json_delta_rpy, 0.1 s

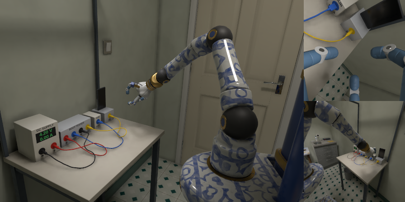R 504 -452 177, 71 -31 -64, -6 -92 38, 59, tips 0 -37 139, 33 19 139, -33 19 139. Base. Camera 288 668 564, 8 -94 -33, -99 -11 5

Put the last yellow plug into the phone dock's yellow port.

{"done": true}
